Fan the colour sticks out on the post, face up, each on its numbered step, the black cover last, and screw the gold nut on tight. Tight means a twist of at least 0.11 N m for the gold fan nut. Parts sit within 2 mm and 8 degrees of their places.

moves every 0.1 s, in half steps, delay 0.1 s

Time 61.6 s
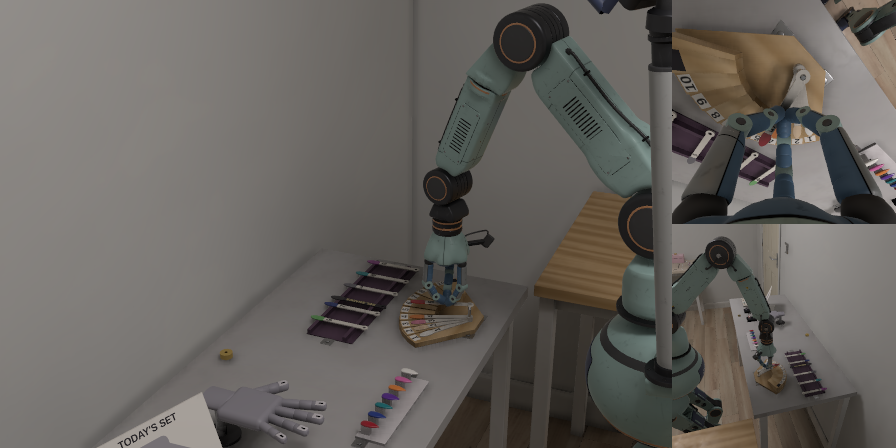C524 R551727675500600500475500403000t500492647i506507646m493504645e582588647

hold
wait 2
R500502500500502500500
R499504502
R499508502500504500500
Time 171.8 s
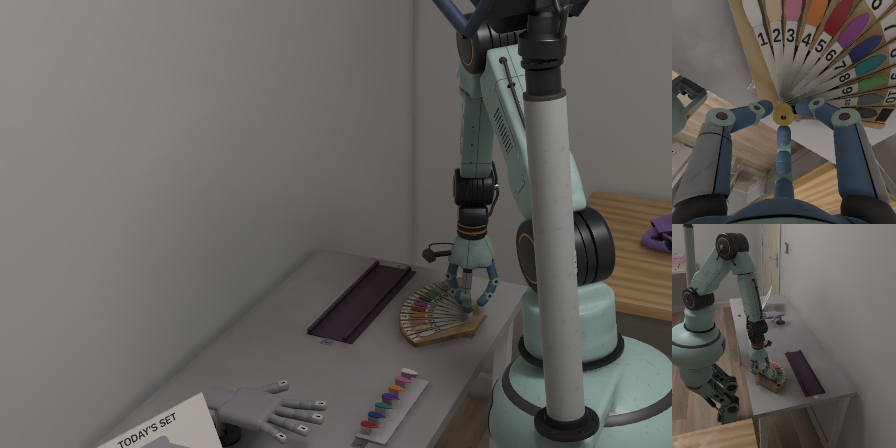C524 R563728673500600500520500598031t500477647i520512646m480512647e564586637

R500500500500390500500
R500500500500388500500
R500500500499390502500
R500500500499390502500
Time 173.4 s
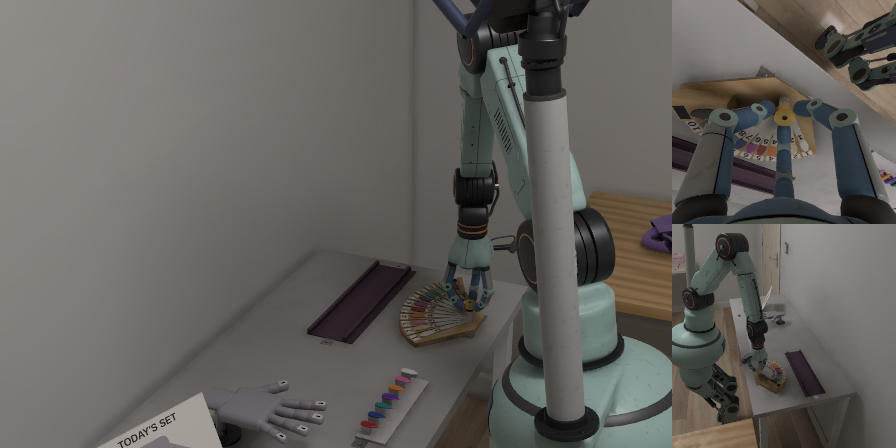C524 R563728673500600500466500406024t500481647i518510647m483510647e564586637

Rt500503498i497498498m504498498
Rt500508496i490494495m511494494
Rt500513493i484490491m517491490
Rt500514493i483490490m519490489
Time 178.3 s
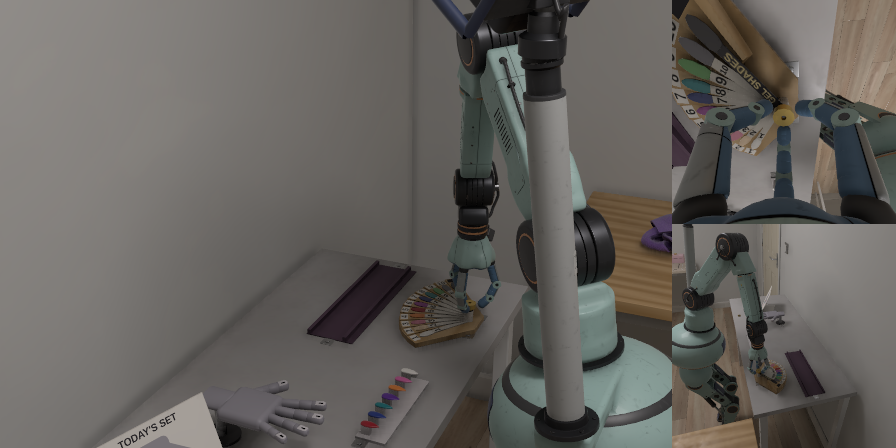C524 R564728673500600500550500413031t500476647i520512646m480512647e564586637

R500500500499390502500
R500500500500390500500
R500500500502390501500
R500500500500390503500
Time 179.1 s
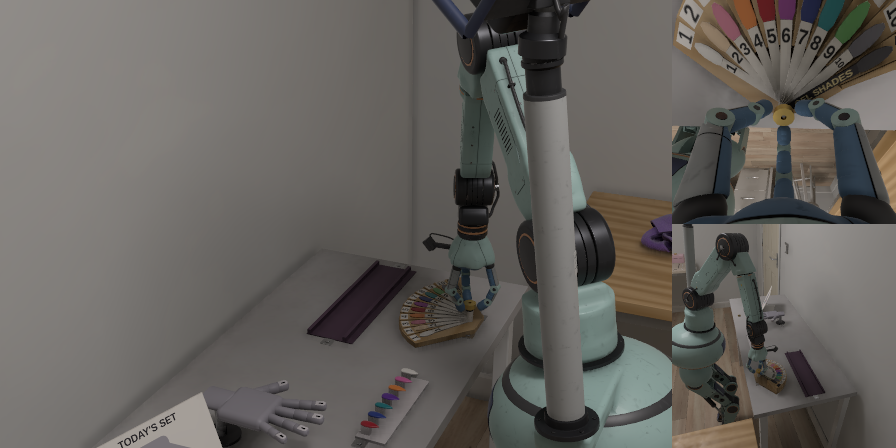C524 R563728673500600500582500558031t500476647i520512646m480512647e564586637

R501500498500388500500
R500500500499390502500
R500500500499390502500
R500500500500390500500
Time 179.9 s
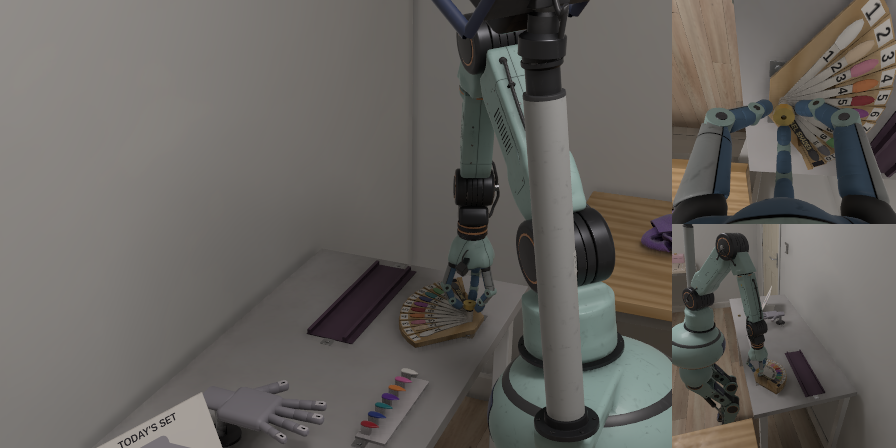C524 R563728673500600500427500568031t500476647i520512646m480512647e564586637

R500500500500390500500
R500500500500390500500
R500500500499390502500
R500500500499390502500
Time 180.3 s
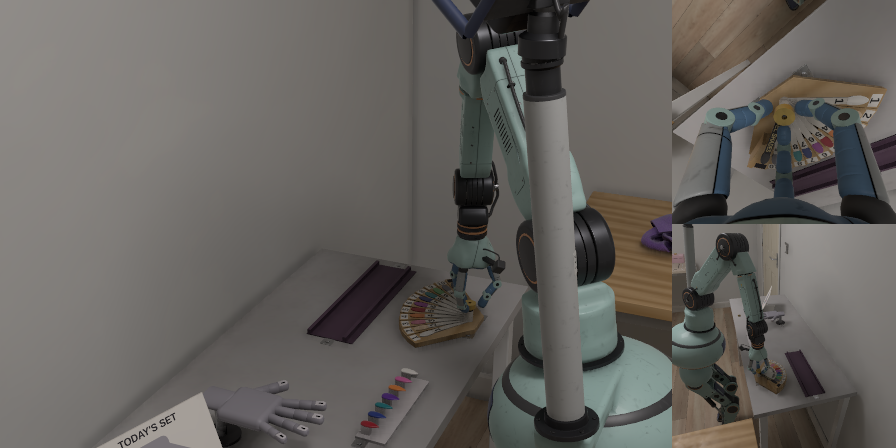C524 R563728673500600500400500491031t500476647i520512646m480512647e564586637

R500500500502390501500
R500500500502394501500
R500500500500420500500
R500500500500448500500t500506500i496498500m505497500
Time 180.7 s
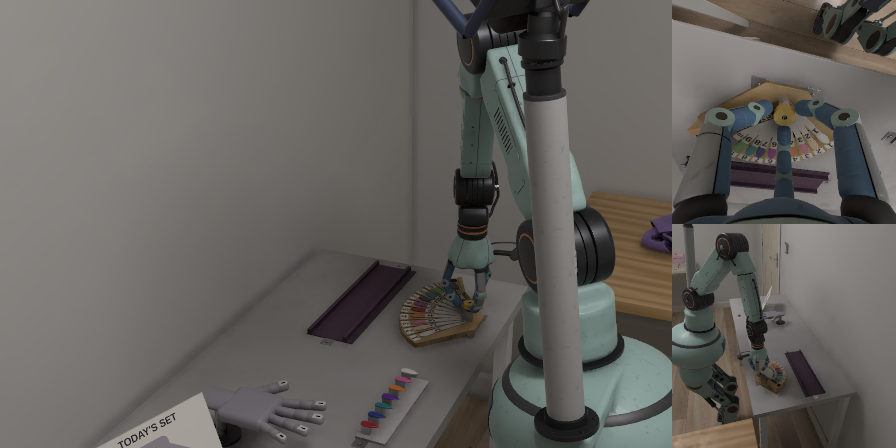C524 R563728673500600500431500427031t500476647i520512646m480512647e564586637

R500500500500464500500
R500502500500472500500t500506500i496497500m505497500
R500502500500482500500t500506499i496497500m501500499
Rt500503499i497498499m505498498
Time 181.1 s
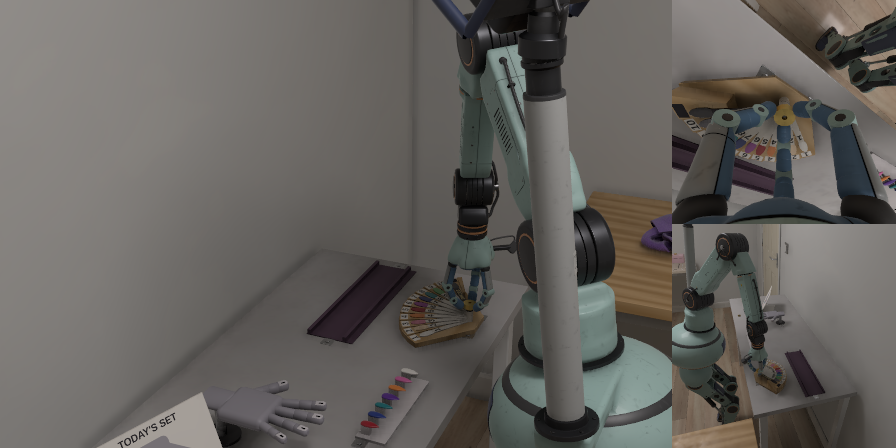C524 R563728673500600500466500406023t500482647i517510647m483509647e564586637

Rt500508496i491494495m511494494
Rt500510495i488492493m515492493
hold
hold
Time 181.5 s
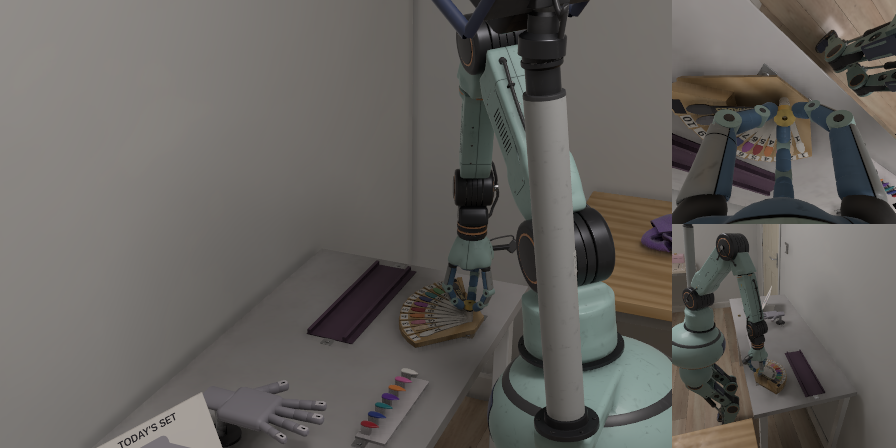C524 R563729673500600500469500405020t500483647i516510646m484508646e564586637

R501500498500546500500m514494494
R501500498500594500500
R501500498500610500500t500510495i487493493m514494493
R501500498498608499500t500512494i485492492m515492492
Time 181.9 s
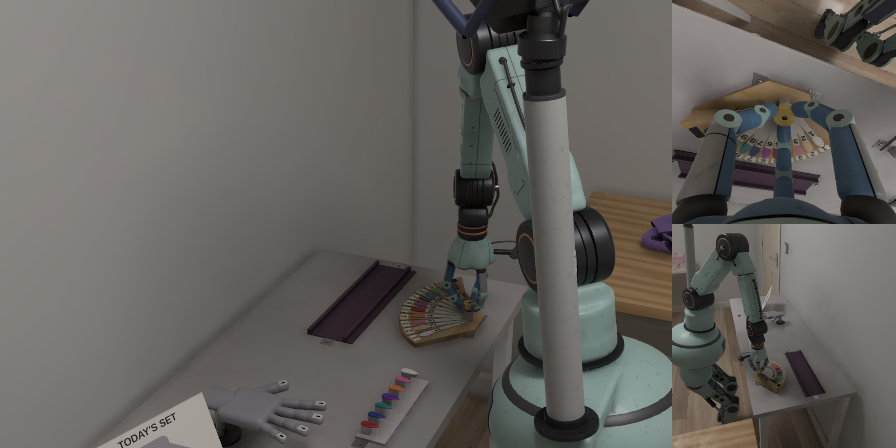C524 R563729673500600500439500421019t500483647i516509646m484509647e564586637

R500500500498594499500t500513494i483491491m517491491
R498500499500584500500t500514493i483491490m518491490
R498498499500578500500
R500498500500578500500
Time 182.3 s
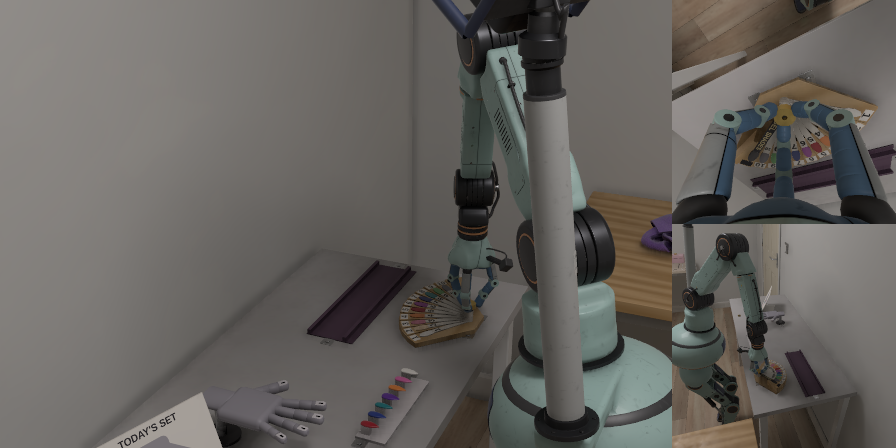C524 R564729673500600500401500489019t500483646i516509646m485508646e564586637

R498500499500578500500
R498498499498578499500
R498498499498576499500
R498500499501576498500
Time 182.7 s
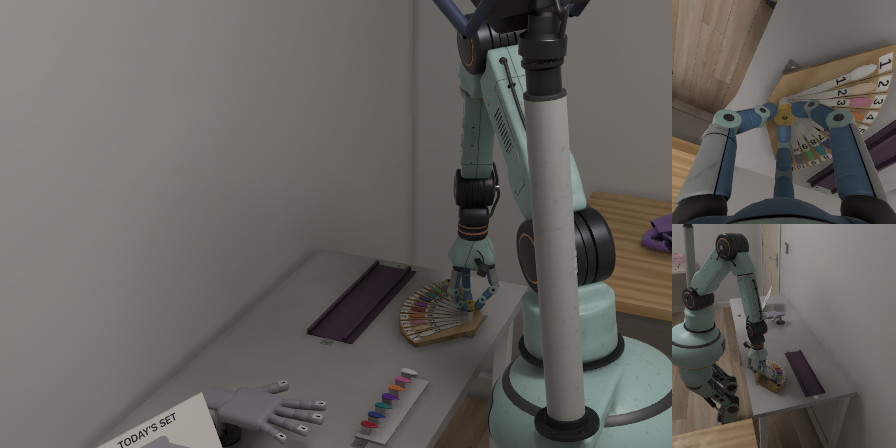C524 R564729673500600500408500540019t500483646i516509646m485508646e564586637

R498498499501576498500
R497498500500578500500
R499498502500578500500
R499498502500578500500
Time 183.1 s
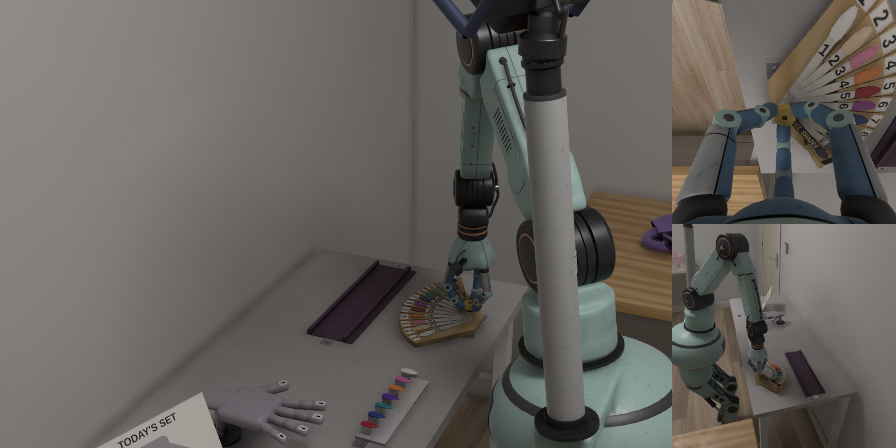C524 R564729673500600500452500587019t500483646i516509646m485508646e564586637

R497498500500576500500
R499498502500576500500
R499498502500578500500
R499498502500576500500
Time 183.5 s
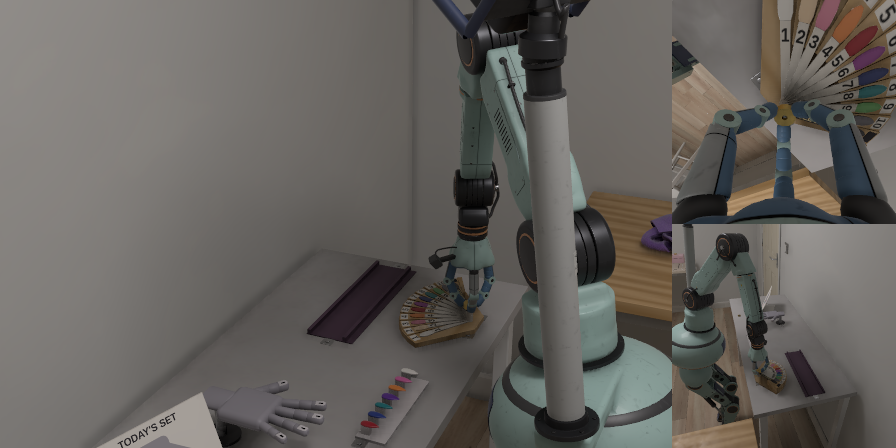C524 R564729673500600500508500600019t500483646i516509646m485508646e564586637

R499498502500578500500
R499498502500578500500
R499498502501578498500i482492490
R499498502501576498500
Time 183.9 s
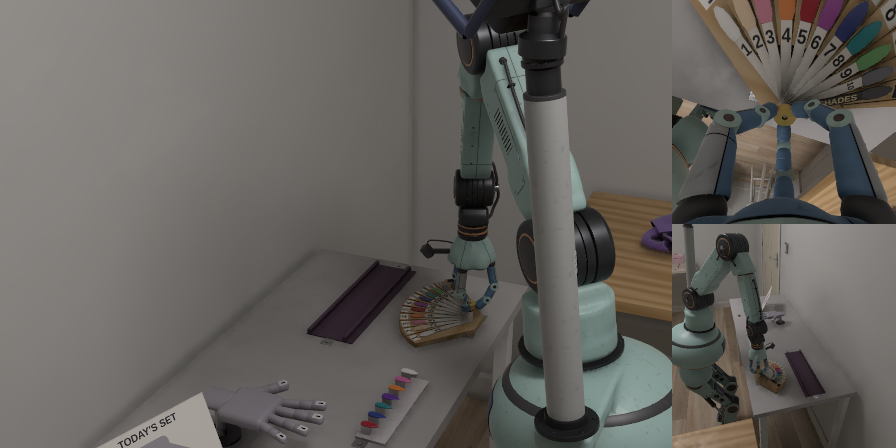C524 R564729673500600500562500579019t500483646i516509646m485508646e564586637

R500498503500576500500
R500498503500576500500
R500498503501576498500
R500498503501578498500i481494490m515489491
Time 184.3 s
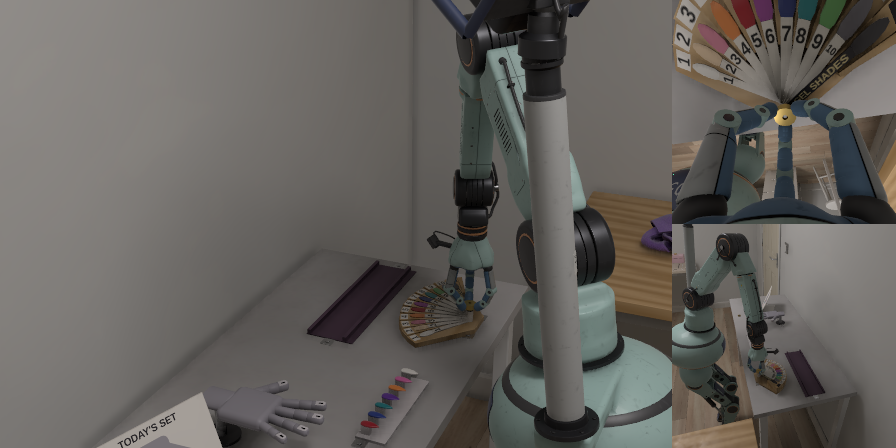C524 R563729673500600499592500539019t500483646i517508646m486510646e564586637

R500498503500578500500i479496490m513487491
R502498501500578500500t500511494i482501492m510485492
R502498501501578498500t500512494i480503492m510481491
R500500500500494500500t501513493i479504491m510479490
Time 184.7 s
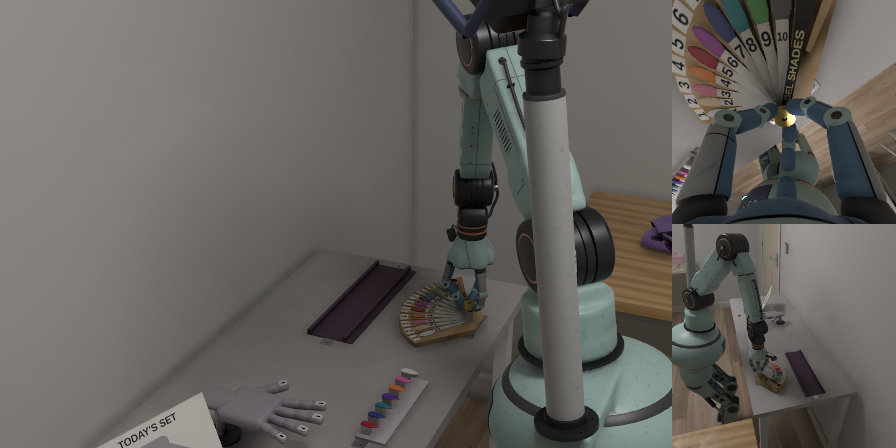C524 R563729673500600500597500474019t500484646i517502645m489515646e564586637

Rt501513494i479505492m509478490
Rt501513494m510478490
hold
R501500496500500500500t501513494i480504492m512478489
hold
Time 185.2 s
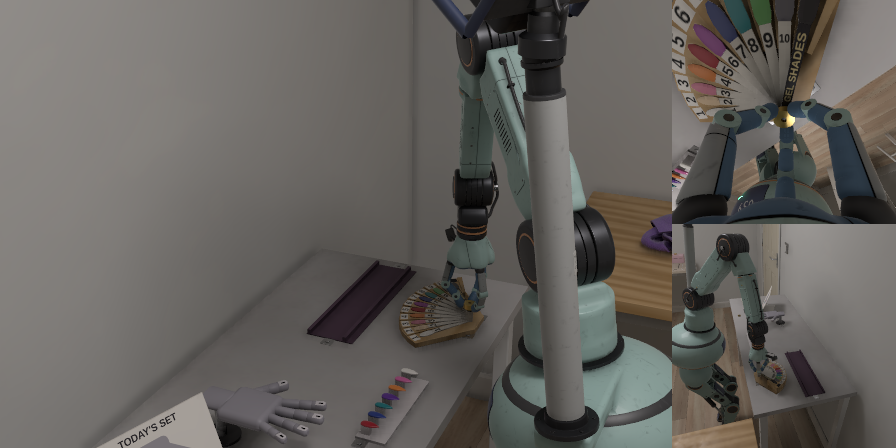C524 R563729674500600500599500484018t500484646i515505645m485512647e564587638

R500500497500510500500
R500500497500518500500
R500500500500500500500
hold
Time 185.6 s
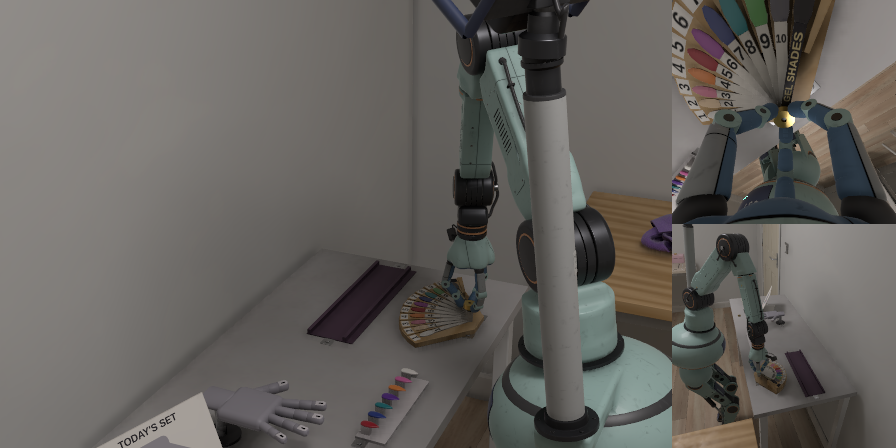C524 R563729674500600500598500479018t500484646i515505645m485512647e564586638

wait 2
Rt501512494i481504492m513478488
Rt501512494i482502492m514480488
Rt500506498i491502497m508492496
Rt500499500i501500500m500501500
Rt500498500i502501500m498501500
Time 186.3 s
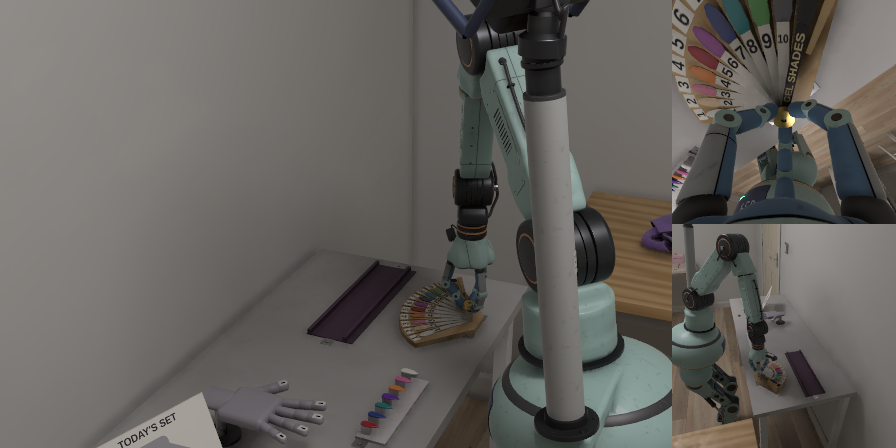C524 R563729674500600500599500483019t500484646i515506645m484512647e564587638

Rt500496500i503503500m496501500
Rt500493500i505505501m494501500
Ri505506501m496500500
Ri503504501
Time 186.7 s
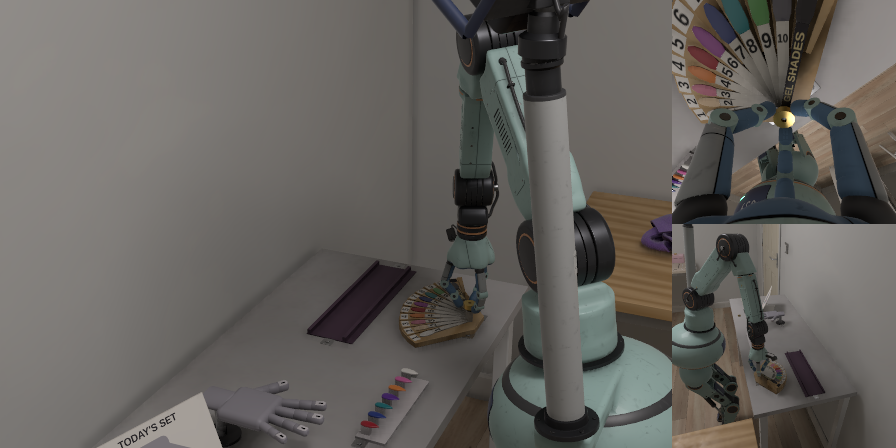C524 R563729674500600500598500482027t500479646i519508646m480514647e564587638

hold
Ri500501500
Rm500499499
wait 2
R500488500t500492500i507504500m494504500
R501472498t500489500i510506500m490506500
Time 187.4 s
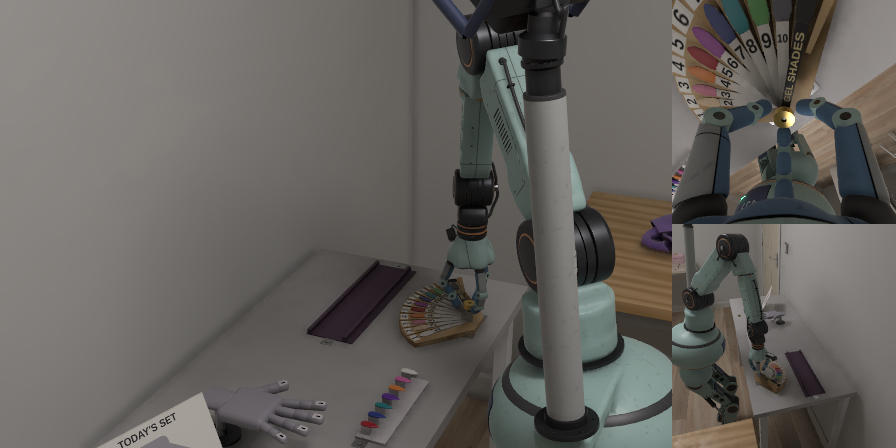C524 R563729674500600500598500482033t500475646i521512646m478512646e564587638

R503450500506500499500
R506432499512500497500
R512420501522500497500m498501500
R519418501530500497500t500499500
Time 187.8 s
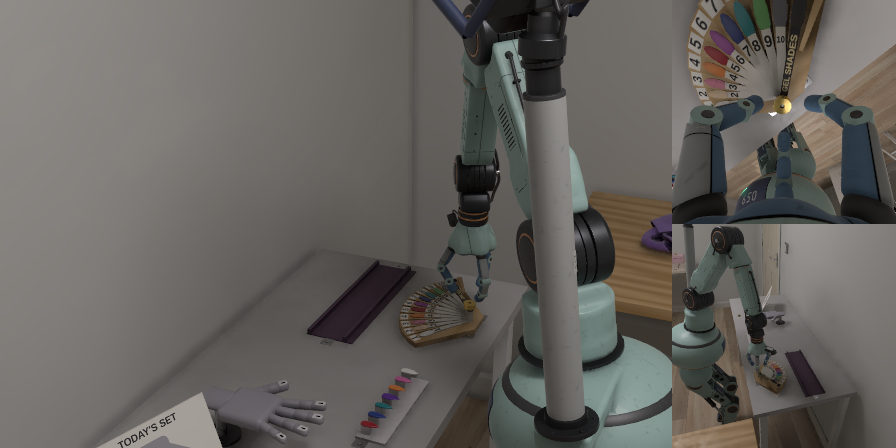C524 R564718674501600505598500482055t500465646i531517646m469518646e566579629

R522424501530500497500
R522438501528500499500
R518450503524500498500
R513460502518500499500
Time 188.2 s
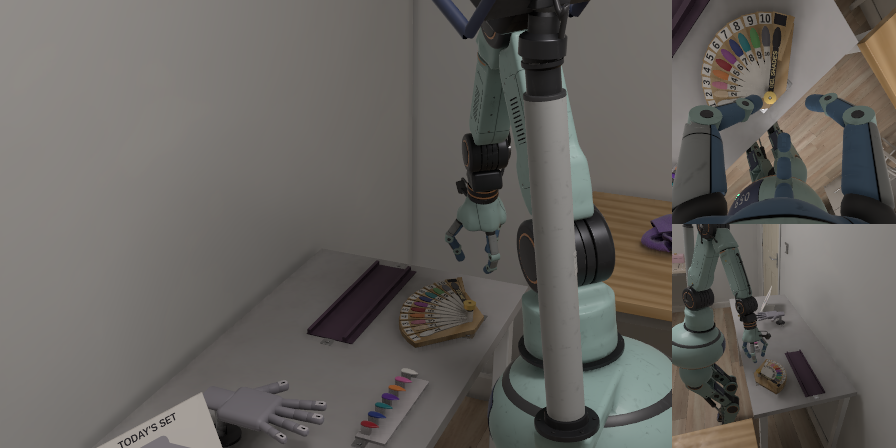C524 R568702675502596526598503482056t500464646i531518646m469518646e570569610

R509474502510500500500
R506484502506500499500
R504492501
hold
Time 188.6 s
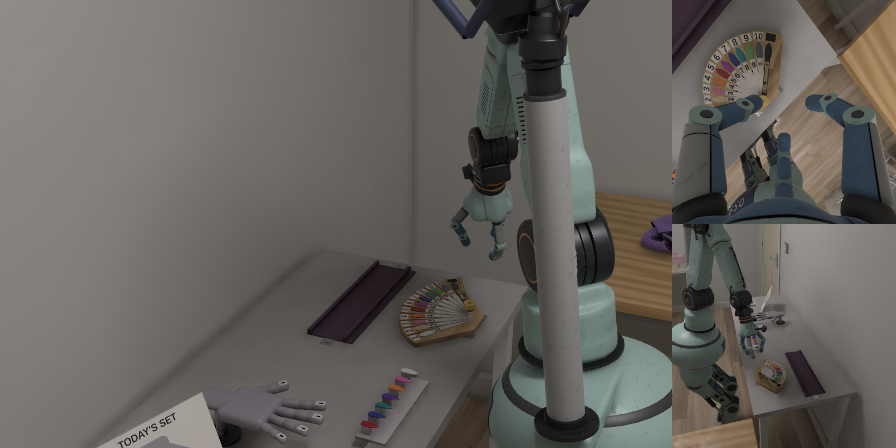C524 R570695675502594535598504483056t500464646i531518646m469518646e571566602

hold
hold
hold
hold
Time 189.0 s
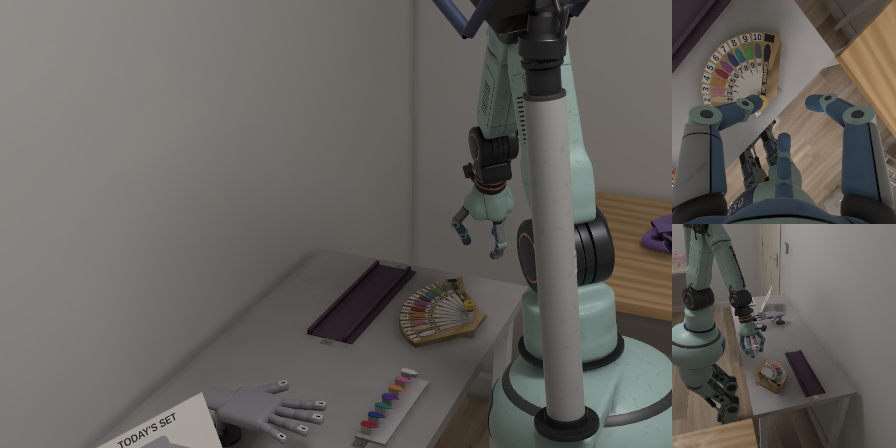C524 R571695675503593536598504483056t500464646i531518646m469518646e572566601

hold
hold
hold
hold
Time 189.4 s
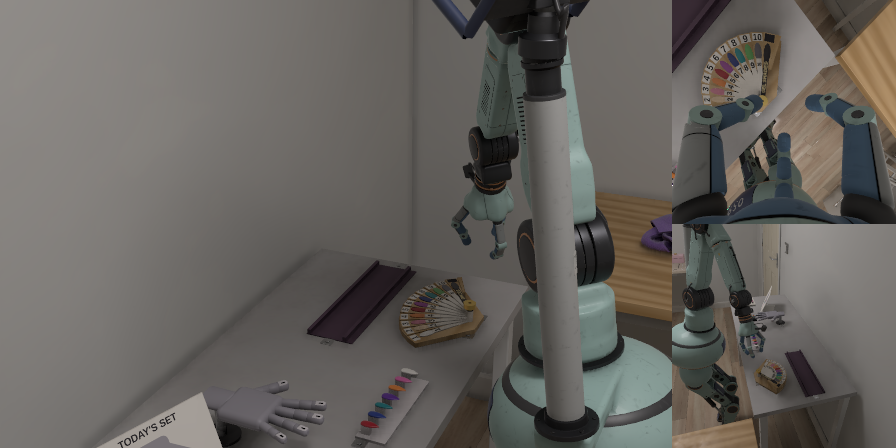C524 R571695675503593536598504483056t500464646i531518646m469518646e572566602

done
